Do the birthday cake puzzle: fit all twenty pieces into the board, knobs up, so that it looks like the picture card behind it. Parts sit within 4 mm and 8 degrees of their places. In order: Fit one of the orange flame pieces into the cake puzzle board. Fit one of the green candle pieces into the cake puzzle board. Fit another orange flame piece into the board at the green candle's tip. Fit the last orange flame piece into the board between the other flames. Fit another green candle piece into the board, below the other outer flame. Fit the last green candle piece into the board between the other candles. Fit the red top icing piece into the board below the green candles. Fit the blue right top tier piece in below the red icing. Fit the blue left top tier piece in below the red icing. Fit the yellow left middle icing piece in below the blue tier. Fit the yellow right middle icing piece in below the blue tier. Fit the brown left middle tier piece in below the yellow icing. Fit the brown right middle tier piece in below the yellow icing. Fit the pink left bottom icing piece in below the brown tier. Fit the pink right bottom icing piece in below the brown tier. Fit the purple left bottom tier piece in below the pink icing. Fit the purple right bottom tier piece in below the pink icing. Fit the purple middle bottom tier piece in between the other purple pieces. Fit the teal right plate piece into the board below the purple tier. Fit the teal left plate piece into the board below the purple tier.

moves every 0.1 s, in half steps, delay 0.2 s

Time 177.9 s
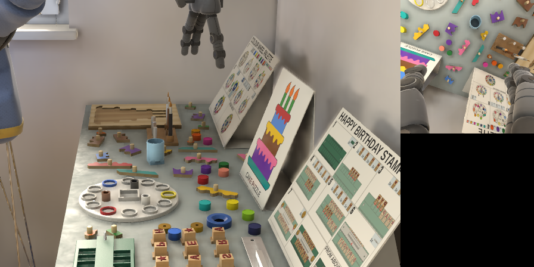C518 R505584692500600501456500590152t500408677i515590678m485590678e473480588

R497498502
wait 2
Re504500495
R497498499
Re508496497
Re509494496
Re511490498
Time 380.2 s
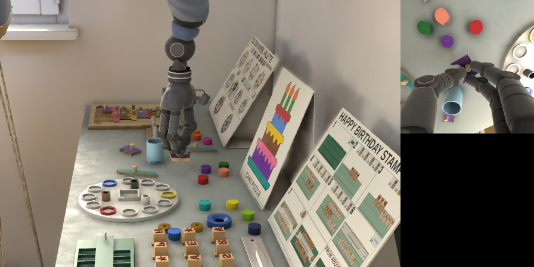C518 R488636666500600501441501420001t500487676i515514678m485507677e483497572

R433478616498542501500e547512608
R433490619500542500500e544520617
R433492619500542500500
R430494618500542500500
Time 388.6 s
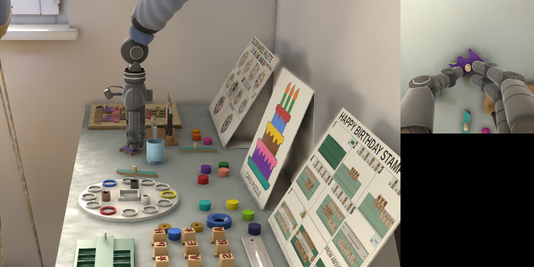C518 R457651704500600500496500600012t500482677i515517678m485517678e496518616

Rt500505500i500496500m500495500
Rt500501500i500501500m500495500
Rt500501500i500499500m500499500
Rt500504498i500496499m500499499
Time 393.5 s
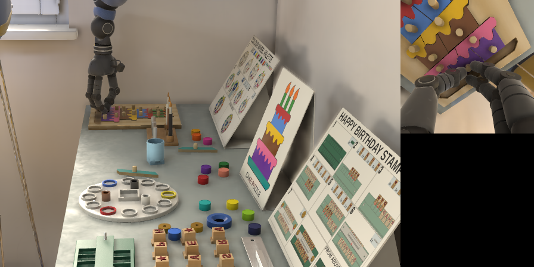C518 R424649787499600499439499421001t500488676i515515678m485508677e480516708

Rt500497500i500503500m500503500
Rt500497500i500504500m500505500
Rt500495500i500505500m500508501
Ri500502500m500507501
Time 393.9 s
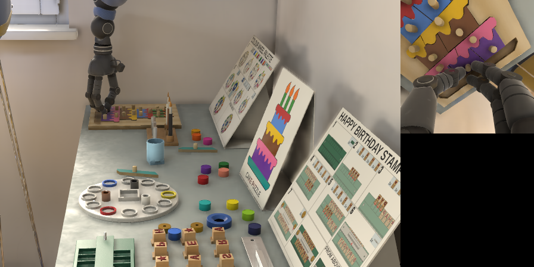C518 R424649787499600499439499421006t500485677i515517678m485510677e480516708

Rt500497500i500500499m500505501
Ri500499500m500503500
Ri500499500
hold
hold
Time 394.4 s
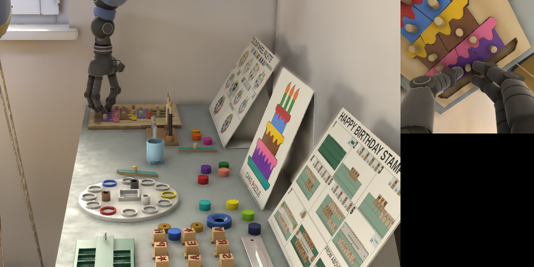C518 R424649787499600499439499421015t500480677i515519678m485518678e480516708

R498494501
R498484501
R508470502500504500500
R527462504500512500500
R559464506500528500500
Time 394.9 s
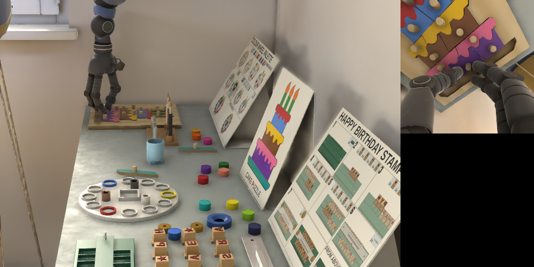C518 R424647787499600499439499421015t500480677i515519678m485518678e480515708

R598474507500546500500
R625482508502560499500
R631488502502568499500
R631490492501574497500e525506443
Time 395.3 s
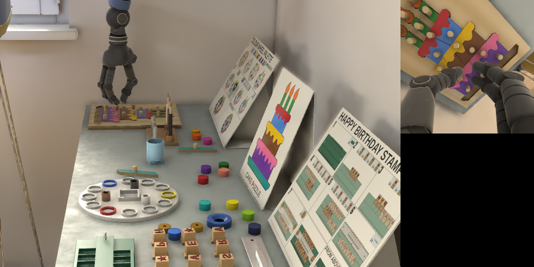C518 R439640788499600500422499438015t500480677i515519678m485518678e484512702

R632490482501578497500e523506441
R627490471501580497500
R623492457499584498500
R610496442499586498500
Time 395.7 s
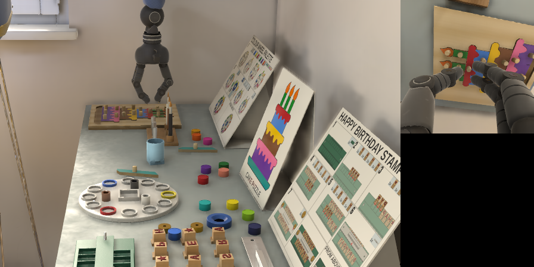C518 R470638785499600500400499495015t500480677i515519678m485518678e491513687

R601496428501588497500e524490424
R588498415501586497500e524482417
R576498404499586498500e520498407
R560504388500574500500e517518388
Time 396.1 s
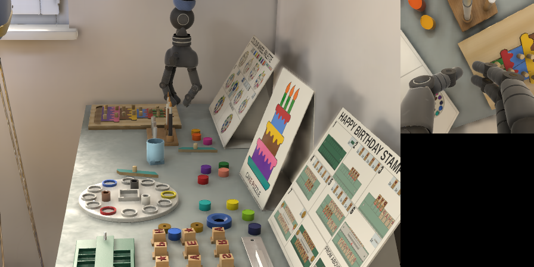C518 R493638771500600500416500554015t500480677i515519678m485518678e496513670

R548506380500548500500e513516381
R536506373499526498500e509506379
R525506368e504498380
R514506369e499498379
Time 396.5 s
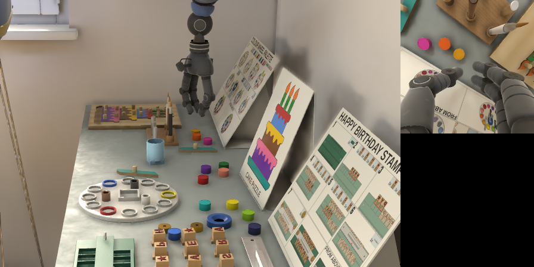C518 R503639750500600500442499581015t500480677i515519678m485518678e498515652

R505506370e493496377
R499508383e489496390
R497508408e488502412
R494506444e491502446
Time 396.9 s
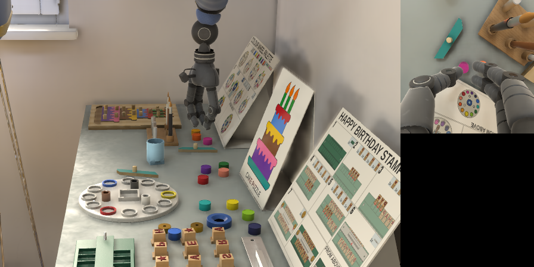C518 R506641719501600500444500583015t500480677i515519678m485518678e498513620

R496502476
R498498497498500501500
hold
hold
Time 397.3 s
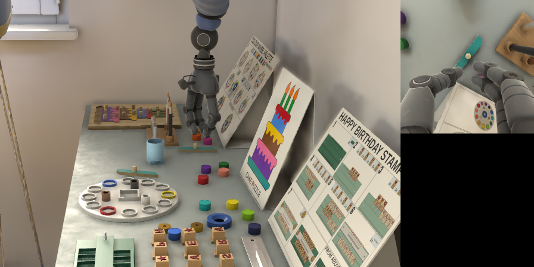C518 R506642712500600500444500583015t500480677i515519678m485518678e497513613

R486508493
R476522485
R478530486
R489530495
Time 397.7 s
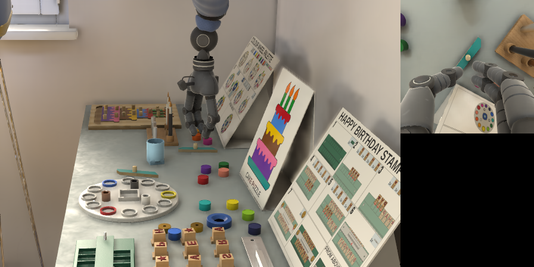C518 R503645710500600500444500583015t500480677i515519678m485518678e496515612

R496526501
R497520502
R498510501
hold
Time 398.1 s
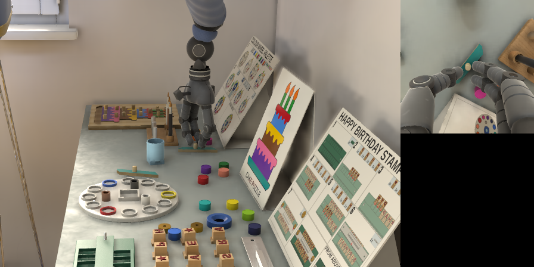C518 R503650709500600500444500583015t500480677i515519678m485518678e496518612

hold
hold
Rt500504500i500496500m500496500
Rt500505500i500495500
Rt500502500i500495500m500496500
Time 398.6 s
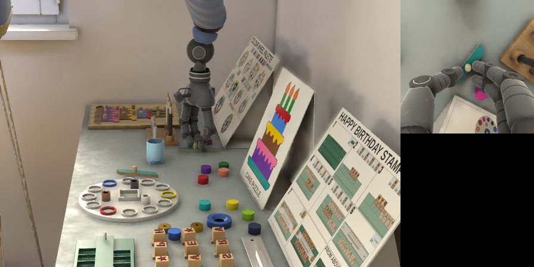C518 R503651709500600500444500583014t500481677i515518678m485518678e495519612

Rt500499499i500495500m500495500
Ri500501500
Ri500501500m500495500
Rm500495500
